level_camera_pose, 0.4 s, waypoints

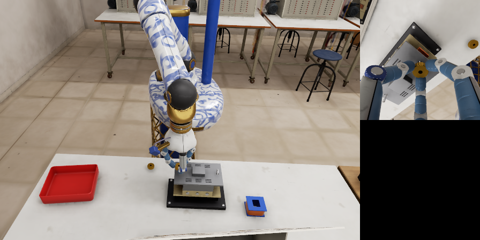R 14 563 534, 0 100 1, -18 -1 98, 20, tips 0 -18 145, 17 8 146, -14 10 146. Base. Camera 703, 2 59 81, 100 -3 0
R504641383500600501482499598020t500500500i500500500m500500500 B500500500

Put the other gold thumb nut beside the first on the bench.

R504636383501600501482499598005t500508497i485496493m510492494 B499501500
